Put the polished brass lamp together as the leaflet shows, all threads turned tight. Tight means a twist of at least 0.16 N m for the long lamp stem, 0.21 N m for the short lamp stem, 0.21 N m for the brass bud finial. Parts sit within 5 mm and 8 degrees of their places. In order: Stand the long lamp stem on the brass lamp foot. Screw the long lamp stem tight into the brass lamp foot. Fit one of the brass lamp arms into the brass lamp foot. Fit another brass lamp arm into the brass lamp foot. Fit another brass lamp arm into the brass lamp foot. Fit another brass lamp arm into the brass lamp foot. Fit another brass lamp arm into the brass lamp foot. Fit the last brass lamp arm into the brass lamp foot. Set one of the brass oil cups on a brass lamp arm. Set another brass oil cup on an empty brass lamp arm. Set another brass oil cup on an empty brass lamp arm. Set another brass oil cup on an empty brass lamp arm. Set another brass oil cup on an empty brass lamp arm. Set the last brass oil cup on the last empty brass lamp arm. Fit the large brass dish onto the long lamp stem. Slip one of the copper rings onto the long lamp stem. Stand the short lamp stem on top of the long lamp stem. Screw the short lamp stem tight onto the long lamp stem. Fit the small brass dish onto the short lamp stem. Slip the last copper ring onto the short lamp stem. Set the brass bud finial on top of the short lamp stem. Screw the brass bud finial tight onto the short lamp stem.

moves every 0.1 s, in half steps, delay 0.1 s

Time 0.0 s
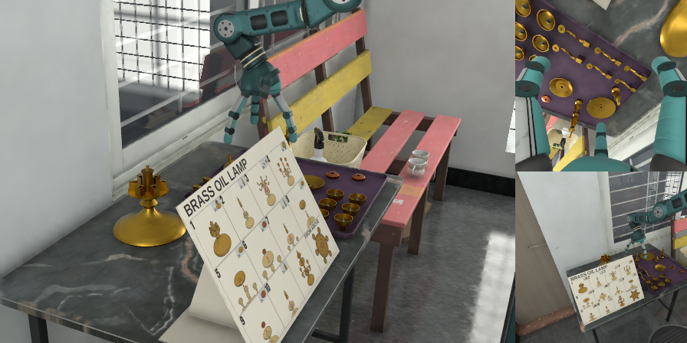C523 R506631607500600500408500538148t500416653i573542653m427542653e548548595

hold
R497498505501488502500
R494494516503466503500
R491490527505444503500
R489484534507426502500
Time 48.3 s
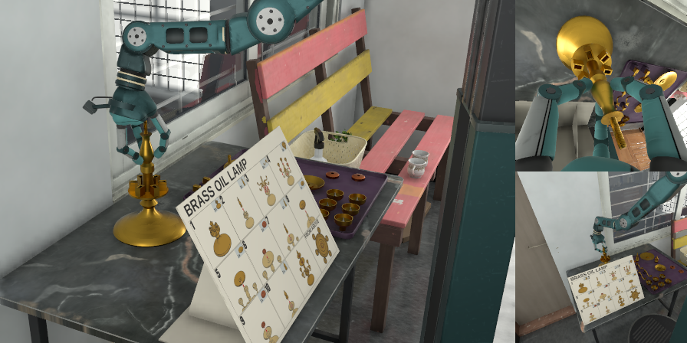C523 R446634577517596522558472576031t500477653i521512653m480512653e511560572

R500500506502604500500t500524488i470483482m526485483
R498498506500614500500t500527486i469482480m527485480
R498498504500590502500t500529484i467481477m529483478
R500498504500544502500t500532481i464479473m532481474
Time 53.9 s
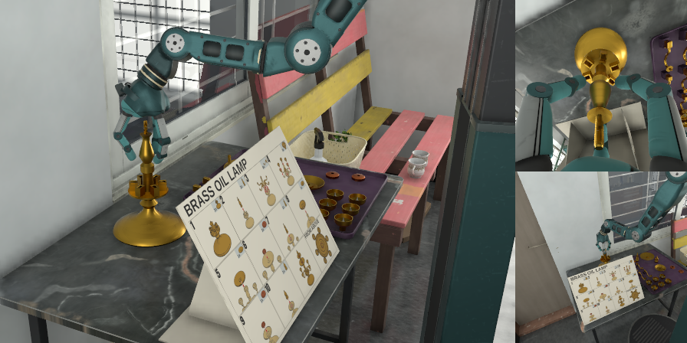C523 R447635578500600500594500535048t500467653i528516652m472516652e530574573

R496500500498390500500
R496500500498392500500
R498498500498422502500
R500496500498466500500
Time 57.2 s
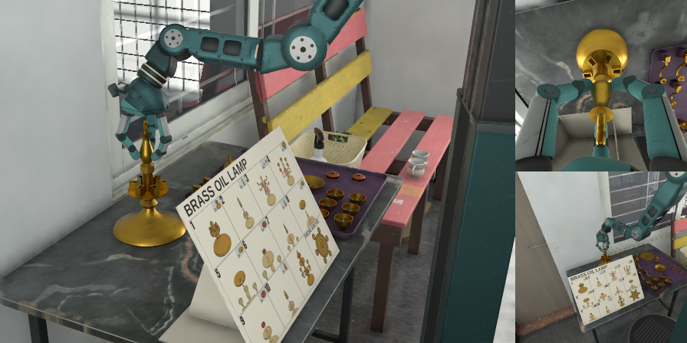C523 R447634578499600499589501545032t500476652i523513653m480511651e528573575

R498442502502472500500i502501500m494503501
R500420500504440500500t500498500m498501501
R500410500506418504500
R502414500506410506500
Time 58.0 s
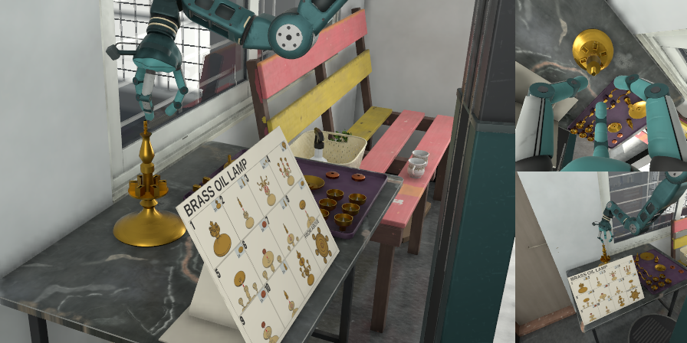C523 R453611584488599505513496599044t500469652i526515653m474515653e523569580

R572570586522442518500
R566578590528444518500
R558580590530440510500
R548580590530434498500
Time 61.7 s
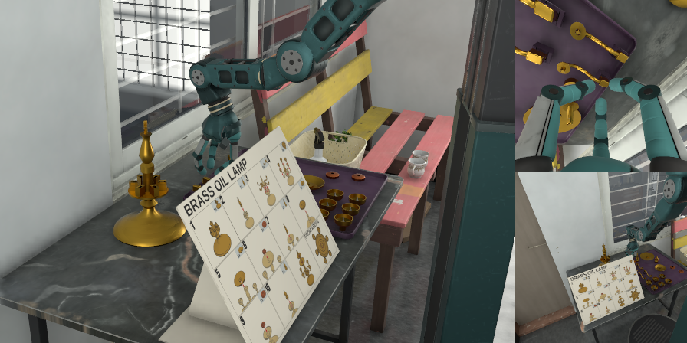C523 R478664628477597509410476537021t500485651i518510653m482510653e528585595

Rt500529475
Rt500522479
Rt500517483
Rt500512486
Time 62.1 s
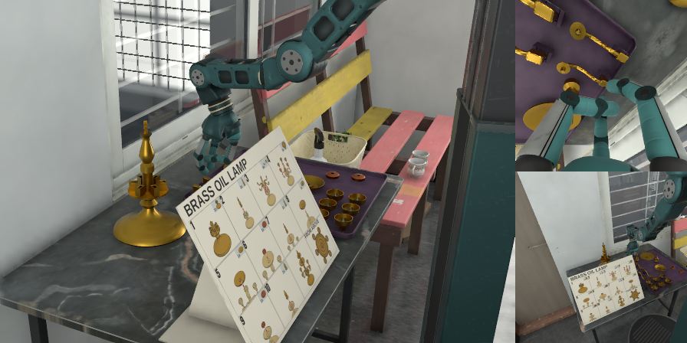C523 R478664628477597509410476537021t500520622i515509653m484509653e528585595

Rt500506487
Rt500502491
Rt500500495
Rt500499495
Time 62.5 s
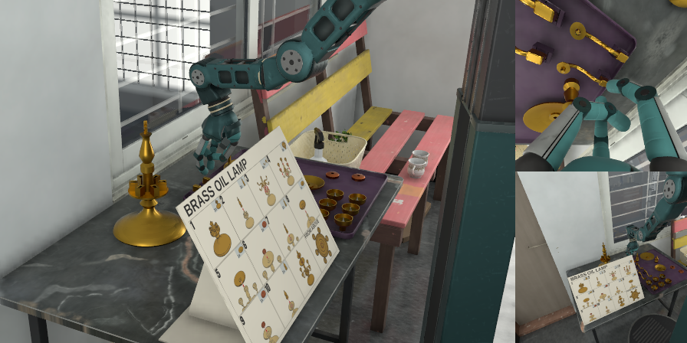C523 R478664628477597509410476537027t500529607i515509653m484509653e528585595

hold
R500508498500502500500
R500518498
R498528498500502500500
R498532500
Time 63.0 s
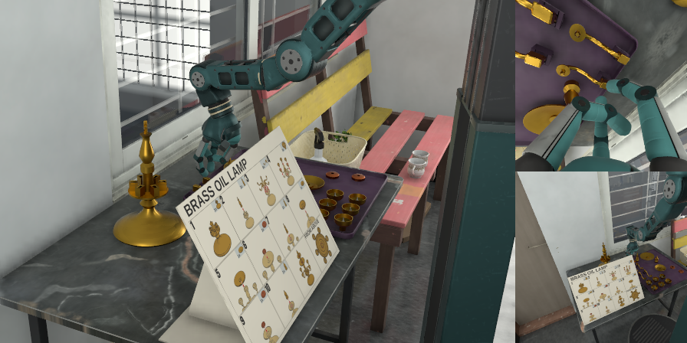C523 R478666628478597510411476538026t500528603i515509653m484509653e528585595

R500528500t500501501
R500518500
R500510500t500501502
Rt500500502
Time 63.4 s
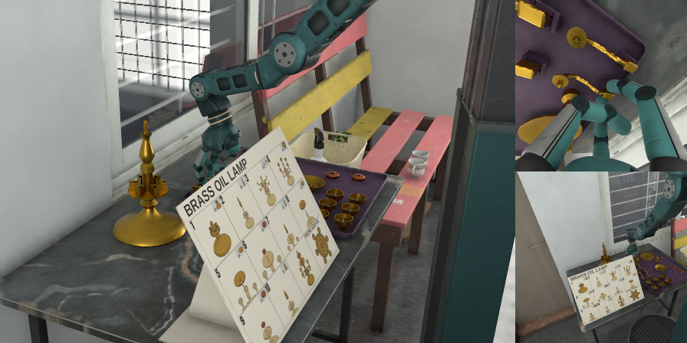C523 R477672628478597510411476538027t500529604i515509653m485509653e524581597

Rt500500502
hold
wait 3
R502500498
hold
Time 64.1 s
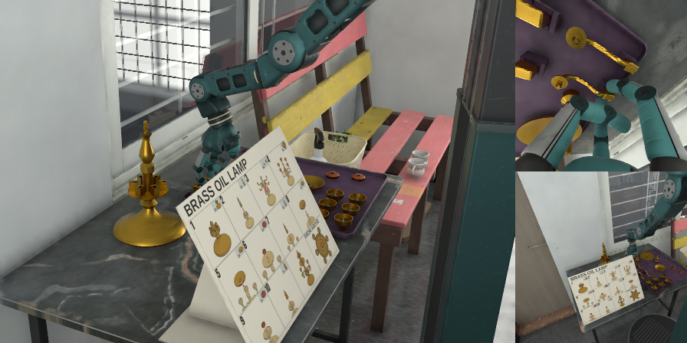C523 R477672628478597510411476538027t500529606i515509653m484509653e524581598

hold
hold
hold
Ri483490492m517490492
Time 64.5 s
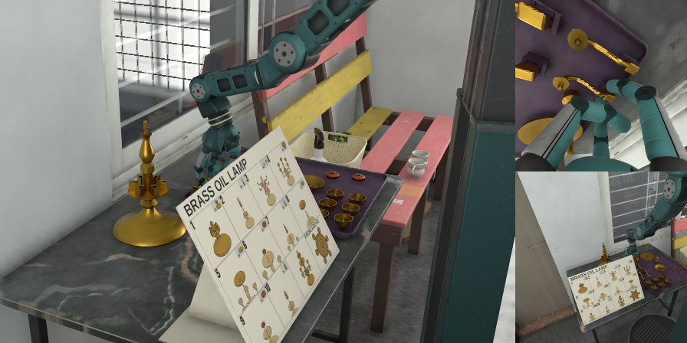C523 R478672628478597510411476538027t500529606i515509653m485509653e524582597

hold
Ri483490491m517490491
Ri482489488m518489488
hold
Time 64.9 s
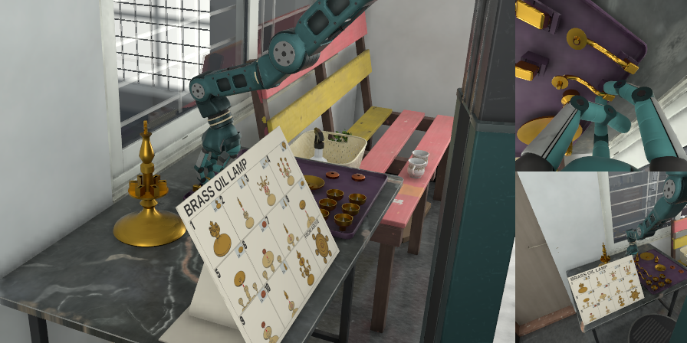C523 R477672628478597510411476538021t500529607i511507652m488507652e524581597

hold
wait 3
R500482500
R498462498498504500500
R490442484498520506500
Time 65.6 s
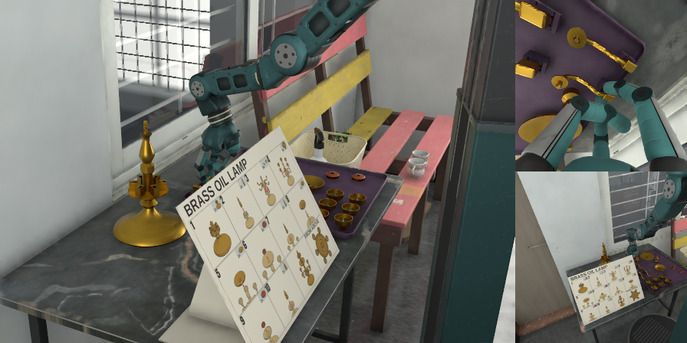C523 R477670628478597510411476539021t500529606i511506652m489507652e525582597

R484432468498538512500
R478428448498550522500
R474426434496560532500
R474422422492564534500
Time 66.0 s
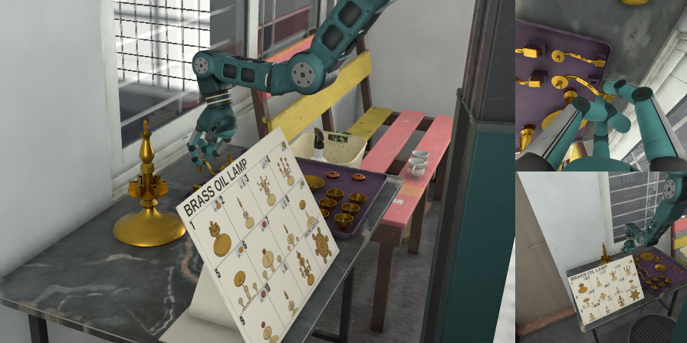C523 R473655620470594516430467563021t500529606i511506652m489507652e534590590

R472414414484566528500
R468408408476564522500
R464406410472560512500
R460406410470554502500
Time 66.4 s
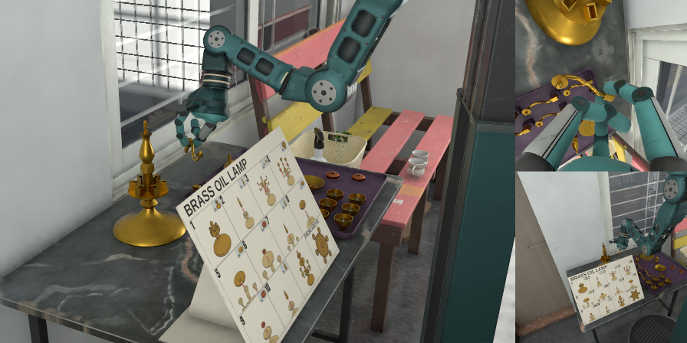C523 R467636601462590522474467591021t500529606i511506652m489507652e543597580

R456406410468550494500
R454410410468546486500
R450416406468540474500
R444438410472538466500
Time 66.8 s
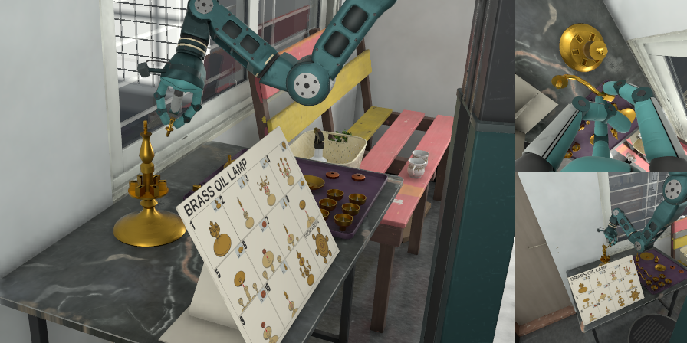C523 R458617582476596513507488599020t500529607i511506652m489507652e532592578

R436476428484546458500
R436512450496558458500
R442532470504576472500
R452546492510588488500
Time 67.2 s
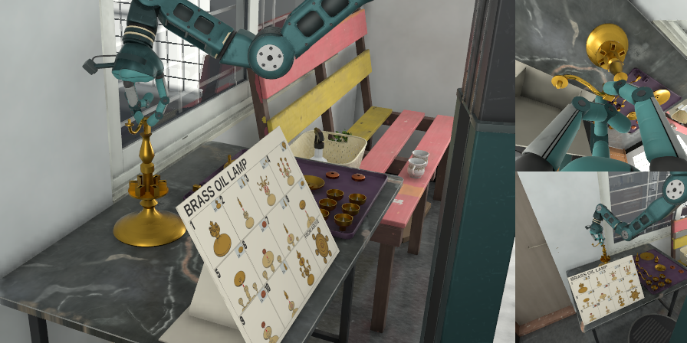C523 R446614567509599507542490590021t500529606i511506652m489507652e512578574

R462558514512592496500
R468568530512592498500
R470582544510592502500
R474586546508580504500
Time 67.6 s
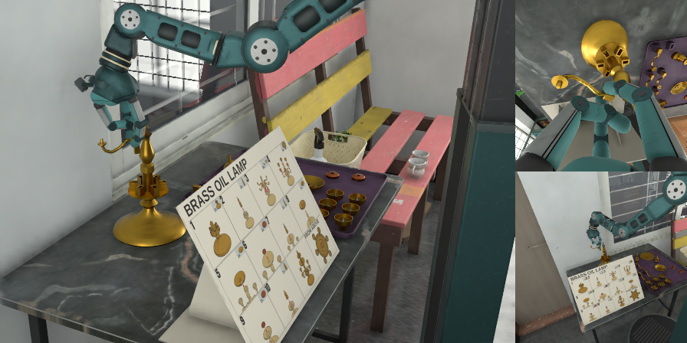C523 R438626570519598504588481543021t500529606i511506652m489507652e508574571

R484580536506552504500
R492558524506526502500
R498530514504510502500
R500508506
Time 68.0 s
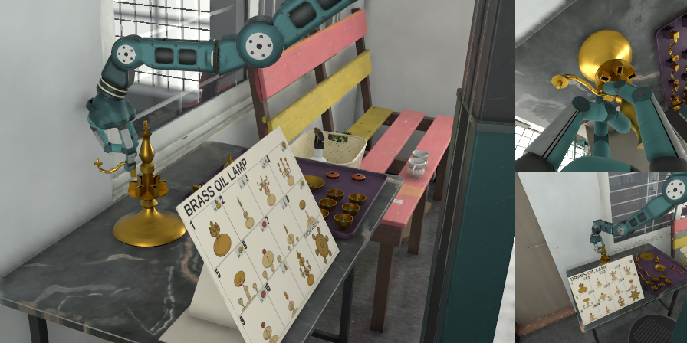C523 R435641576520598501597480510020t500529606i511506652m489507652e506572572

hold
hold
hold
hold
R500500502
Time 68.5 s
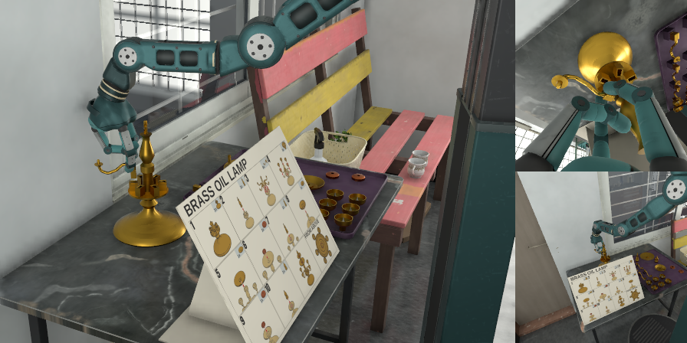C523 R435641577519598501598481510021t500529606i511506652m489507652e507572572

R498500502
hold
hold
hold
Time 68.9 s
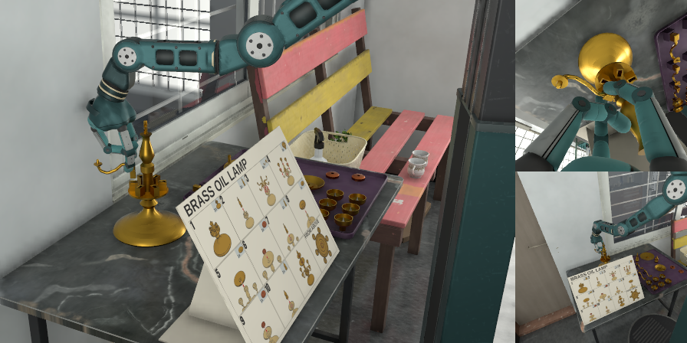C523 R435641577519598502598481510020t500529606i511506652m489507652e506572572

R502504500
R502506498502498500500
R502508498
R500508500
R500510500
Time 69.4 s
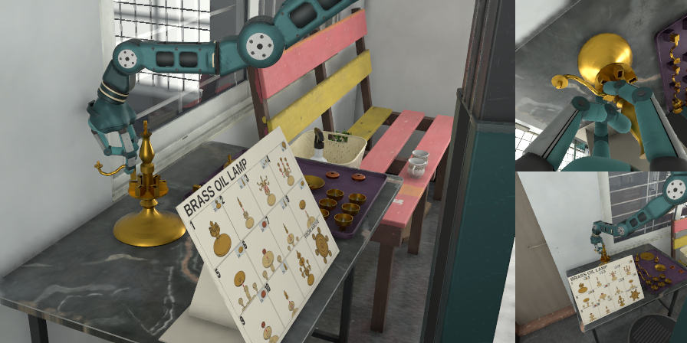C523 R435643577519598503598481510021t500529606i511506652m489507652e506572572

R500510500
hold
hold
hold
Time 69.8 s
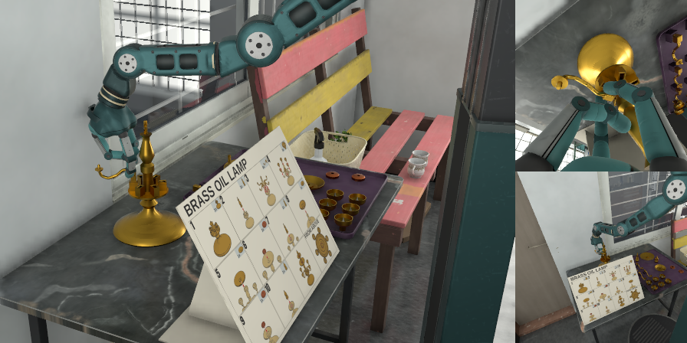C523 R435645577519598503598481510020t500529607i511506652m489507652e506571572

hold
hold
R500508500
R500518500
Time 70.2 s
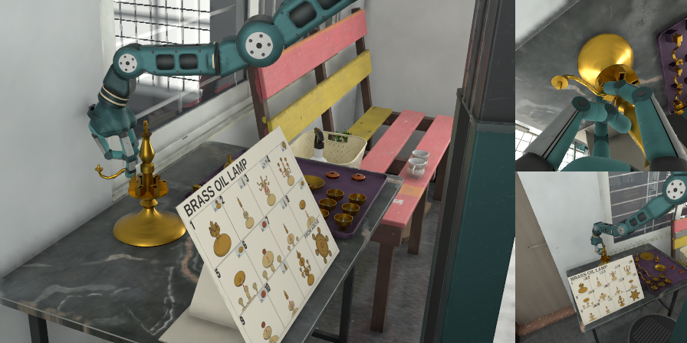C523 R435645577519598503598481510020t500529606i511506652m489507652e506571572

R502518500
R502514500t500500499
R502510500t500498498
R502508500t500497498
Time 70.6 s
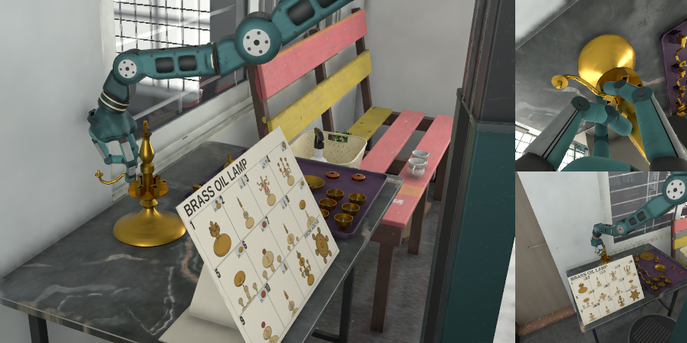C523 R435648577519598503598481510021t500530603i511506652m489507652e505570572

Rt500496498
Rt500499499
Rt500501500
hold
Rt500502503i500500498m500500498
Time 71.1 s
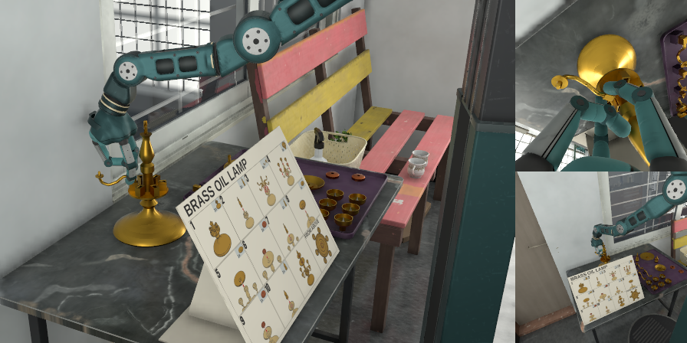C523 R435649577519598503598481510019t500527601i511506651m489507651e504570572

Ri509505499m491505499
Rt500501503
Rt500501503i510505499m490505499
Ri502501501m498501501
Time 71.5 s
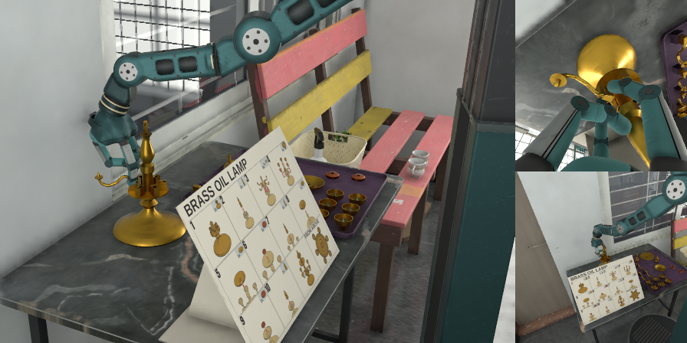C523 R435649577519598503598481510031t500529604i518510650m482511650e505570572

Ri498499502m503499502
Ri495497502m505497502
hold
hold
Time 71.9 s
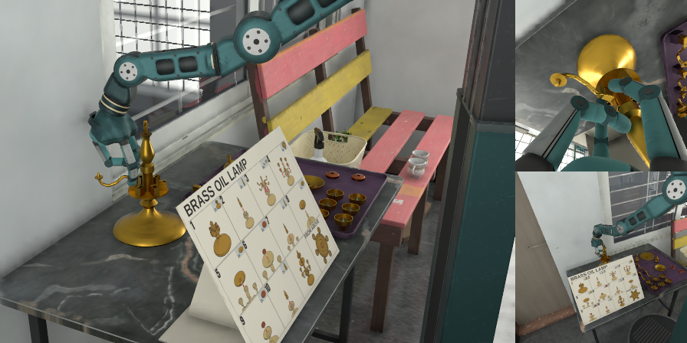C523 R435649577519598503598481510030t500530606i518510652m483510652e505570572

hold
R498474500502496500500
R498444498504488504500
R498420492512468510500
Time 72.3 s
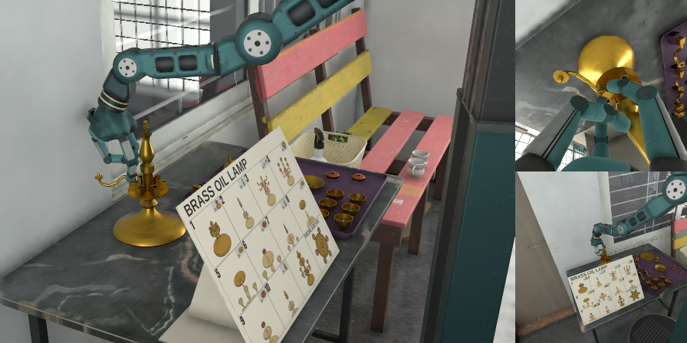C523 R434645577518598504597482512027t500529607i516509652m484509652e505570572

R498408488520446516500
R500392494520432520500
R508380506512426518500
R528392524504418510500
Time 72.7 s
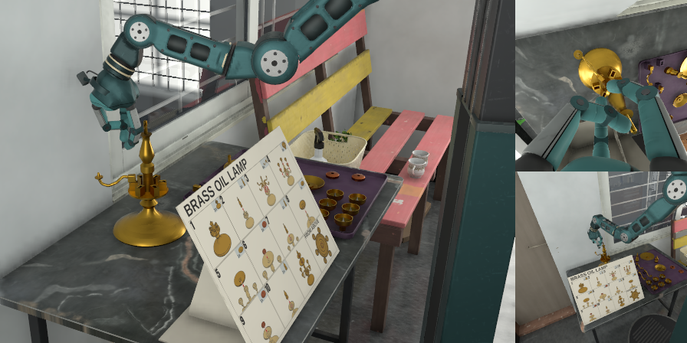C523 R434624576500598520587490549028t500530606i516509652m484509652e513579570

R554420540500412498500
R580464552500416490500
R598508556500422488500
R602548556504438496500
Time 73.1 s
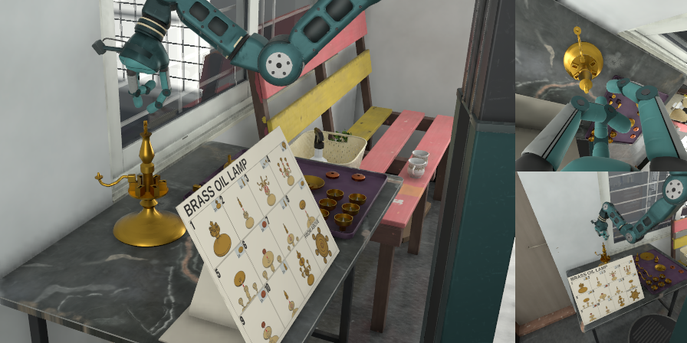C523 R447610585488598517543490590028t500530606i516509652m484509652e517582577

R596574554508456506500
R584590554514460510500
R570600554522452508500
R550602554526442504500
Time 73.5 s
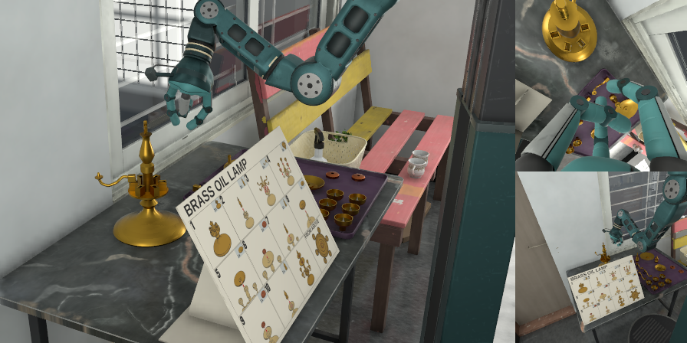C523 R466626597477595519509482598028t500530606i516509652m484509652e535593581

R530598552530432500500
R512588550530422494500
R504580546526416486500
R500572542520414480500
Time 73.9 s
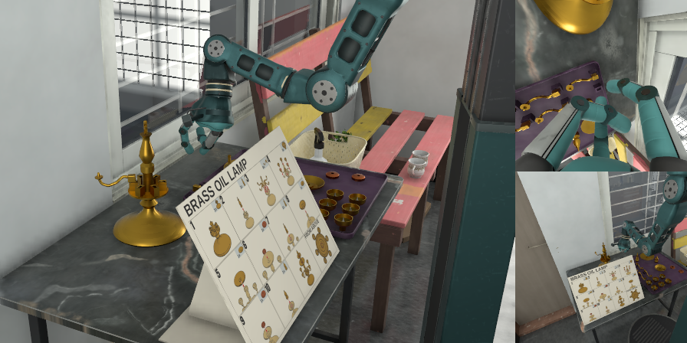C523 R471647608467591523459464584028t500530606i516509652m484509652e543597581

R502566538514414474500
R502558530508428476500
R500554518502452482500
R502538508500474490500
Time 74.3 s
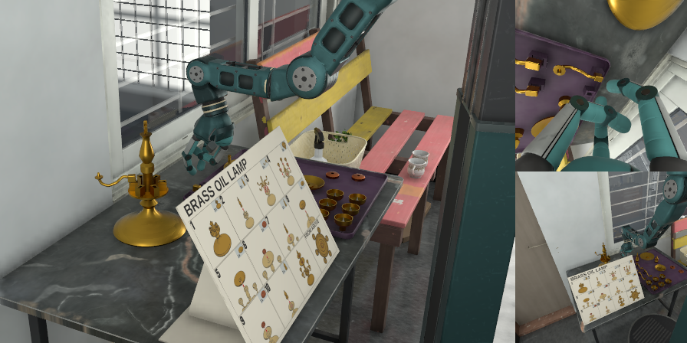C523 R472661615471595513416469544027t500530606i516509652m484509652e533591586

R502516502
hold
hold
hold
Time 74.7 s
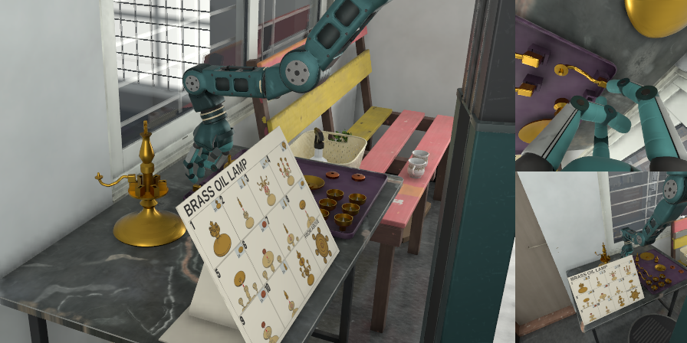C523 R472665616473596511412471538028t500530606i516509652m484509652e530589588

hold
R500510500
R500518500502502500500
R500526500
R500528500
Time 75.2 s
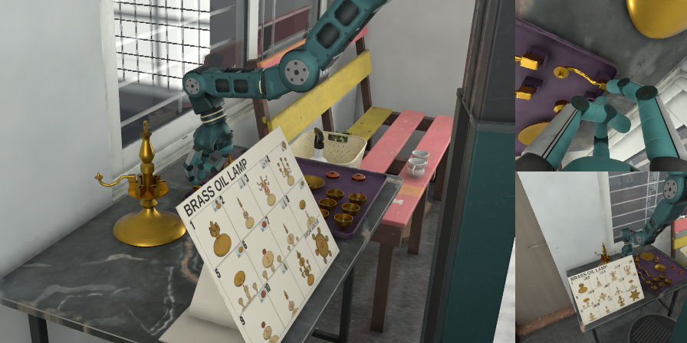C523 R472667616473596511412471538027t500529606i516509652m484509652e529588588

R500526500
R500520500
R500510500
R500502500
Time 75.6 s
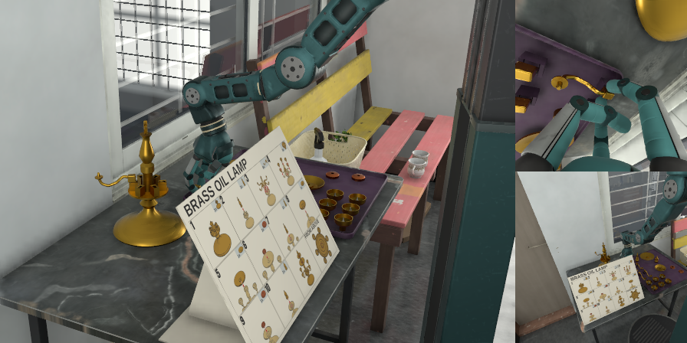C523 R472672616473596512412471538028t500530606i516509652m484509652e527587589

hold
hold
Ri484491493m516491493
hold
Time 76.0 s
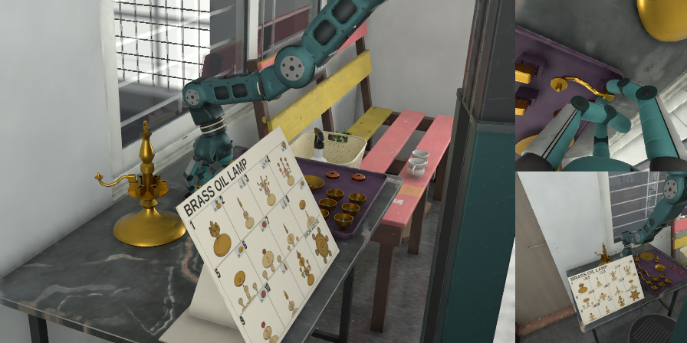C523 R472672616473596512412471538027t500530606i515509652m485509652e527587589

Ri484491492m516491492
Ri482490489m517490489
hold
hold
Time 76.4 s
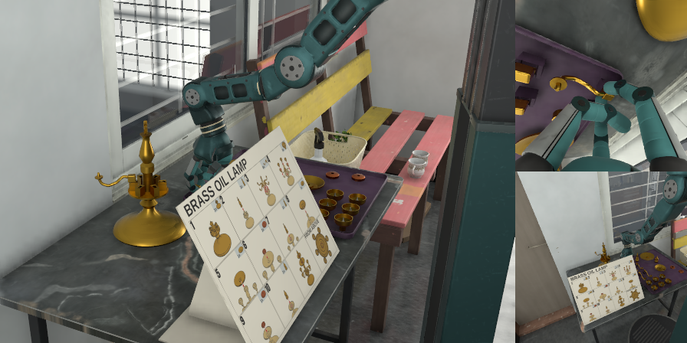C523 R472672616473596512412471538021t500530606i512507651m489507651e527587589

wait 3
R502480500
R500460498500494500500
R488444490502468496500
R478442482506438492500
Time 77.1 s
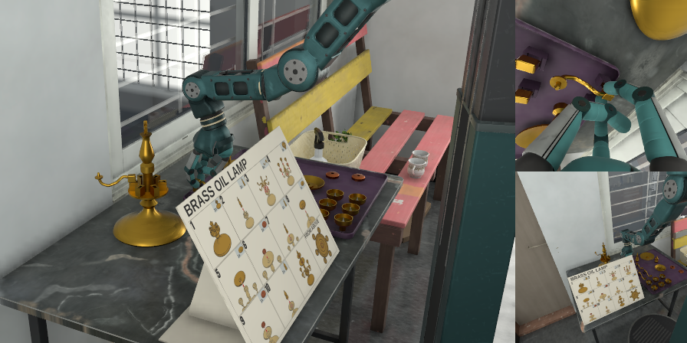C523 R472667615473596511410471534021t500529606i511507651m489507651e529588588

R466446476506416490500
R464458470504408488500
R462462468504404488500
R460462468504404488500
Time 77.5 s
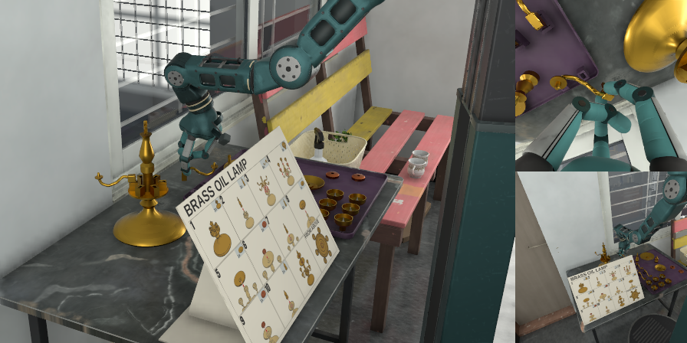C523 R465656610478597499406478474021t500530606i511507651m489507651e524586585

R458460466500402490500
R458462464498402490500
R456462464498404492500
R454462464496404494500
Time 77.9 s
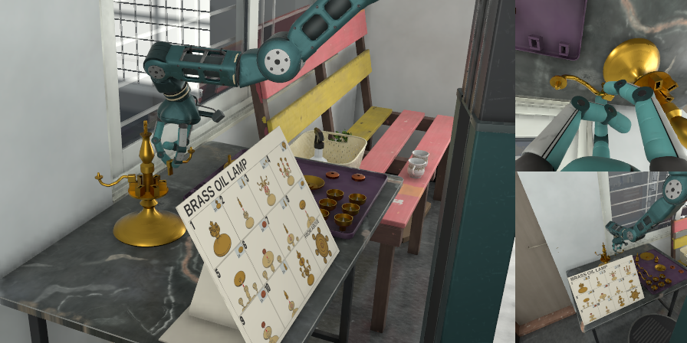C523 R456648602491599487446484417021t500530606i511507651m489507651e517581581

R454462462494402496500
R452464460492402498500
R450468460490404502500
R452476460490408504500
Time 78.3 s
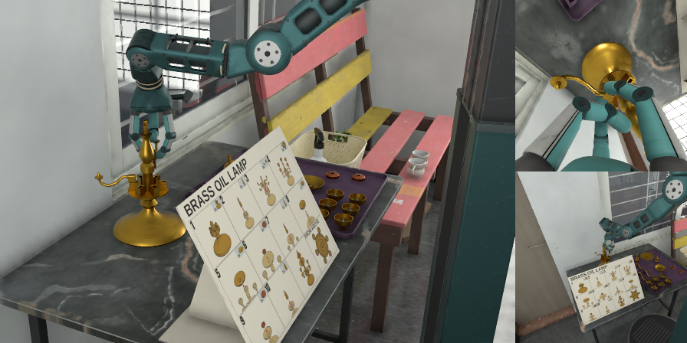C523 R446640593507598480515480403021t500530606i511507651m489506651e511577577

R464500468494430504500
R478522478496456502500
R492522490498480502500
R496508498
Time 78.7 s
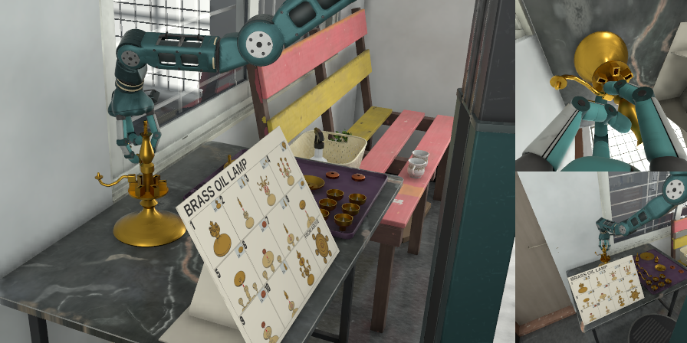C523 R440641587514597481556476421021t500530606i511507651m489506651e507572576

hold
R502500500
hold
hold
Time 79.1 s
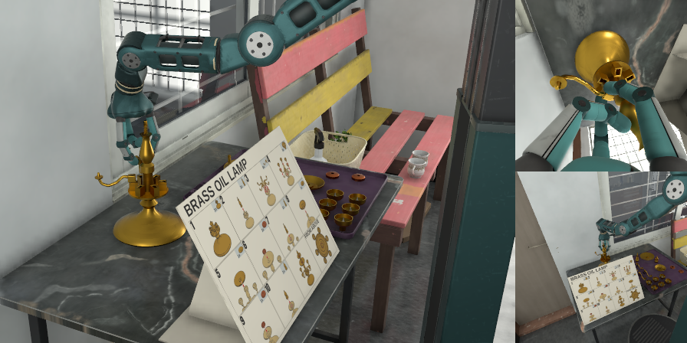C523 R440642587513597481557477421021t500529606i511507651m489506651e507572576

R500502500
R500506500500498498500
R500508502
R500508500
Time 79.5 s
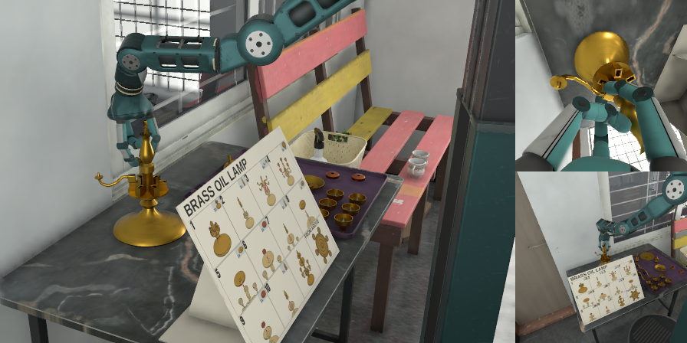C523 R440643587514597481557476421021t500530606i511507651m489506651e506572576

R500510500
R500508500
R500504500
R500502500
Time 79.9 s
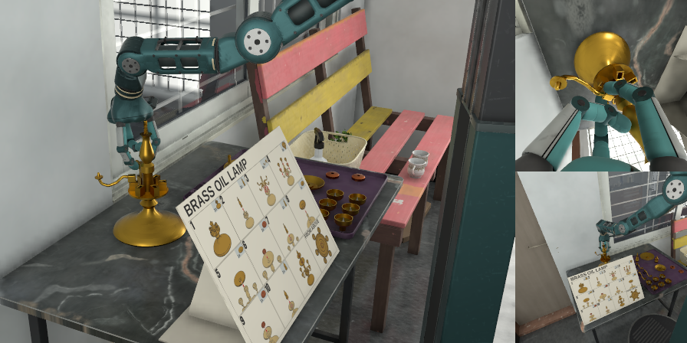C523 R440644587515597481557476421021t500530606i511507651m489506651e506571576

hold
hold
R500508500
R502516500
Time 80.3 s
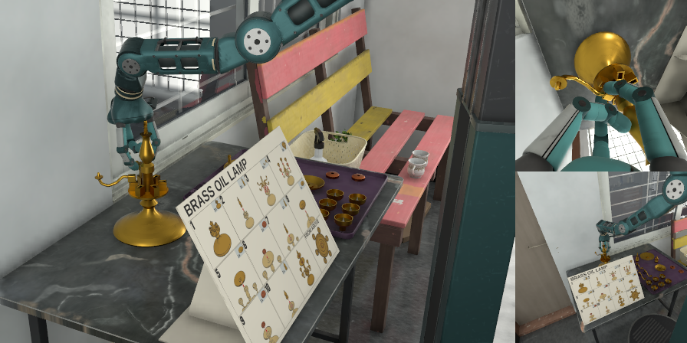C523 R440645587514597481557476421021t500530606i511507651m489506651e506571576

R502518500
R500514500
R500510500t500499499
Rt500498497
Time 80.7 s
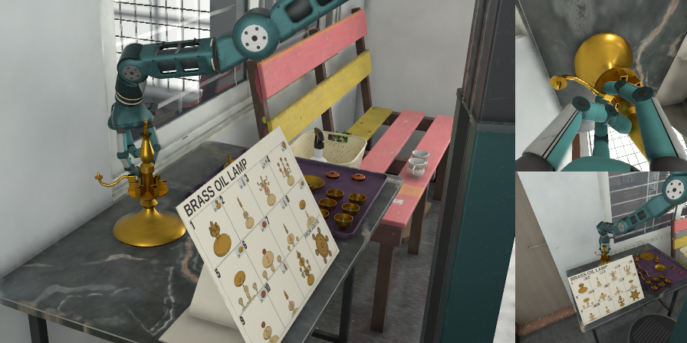C523 R440648587515597481557476421021t500530606i511507651m489506651e504569576

R500502500t500500501
hold
hold
Rt500500499
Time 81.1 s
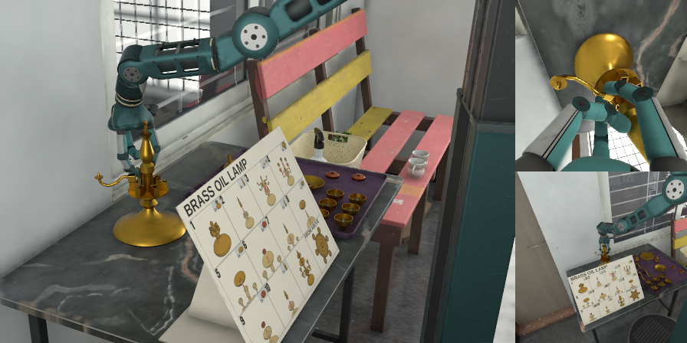C523 R440649587514597481557476421021t500529607i511507651m489506651e504568576

Rt500500498i501501499m499501498
Ri507504500m491505499
Ri509505500
Rt500500501i510506500m490506499
Ri501501500m498501501
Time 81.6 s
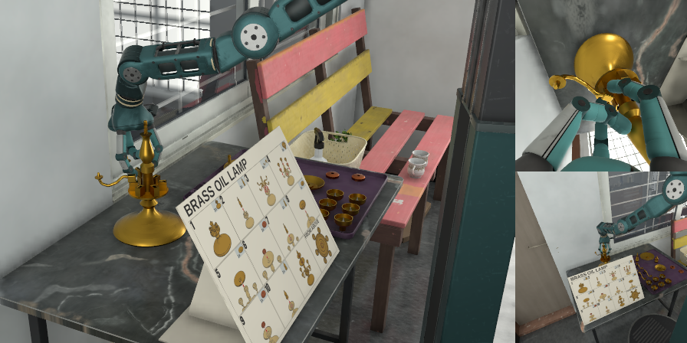C523 R440649587515597481557476421031t500529605i518510651m482510650e504568576

Rt500500502i497498501m503498503
R500500498t500500501i495497501m509495501
Ri496498500m509495501
Ri498499500m505497501
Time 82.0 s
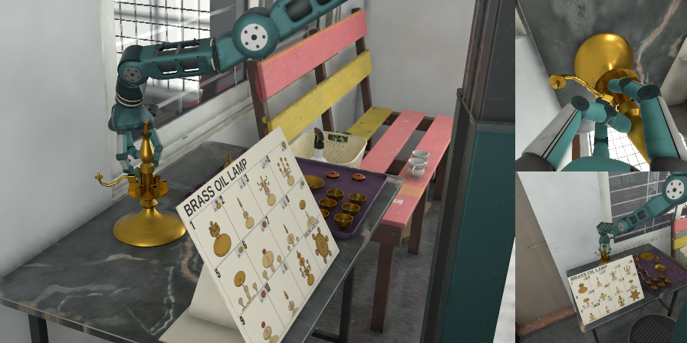C523 R440649587514597481557476421028t500530606i517510652m485509651e504568576

Rm499500501
Rm496502500
Rm494504500
Rm496502500
R500496500m499500500
